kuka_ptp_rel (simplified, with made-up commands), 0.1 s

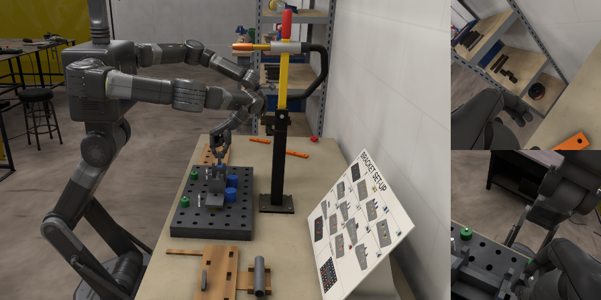R joints 85 9 -103 64 117 -105 -118, 414 -78 118, -1 -23 -97, -100 5 0, 0, tips 15 38 124, 16 57 125, 7 45 63, -10 43 56, -22 42 51. L joints 89 48 -110 70 56 -73 101, 573 471 102, 0 2 -100, -38 -92 -2, 36, tips 15 -21 124, 24 -72 126, 6 -72 125, -10 -40 66, -21 -39 60. Torso joints 374. Base. Camera 519 -1345 670, -6 92 -39, 100 7 0

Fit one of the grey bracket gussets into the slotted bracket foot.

R: PTP_REL {A1 -1.31, A2 -0.49, A3 -0.18, A4 -1.24, A5 -1.00, A6 0.59, A7 -0.77}
R: GRIP(0.4)
L: GRIP(35.7)
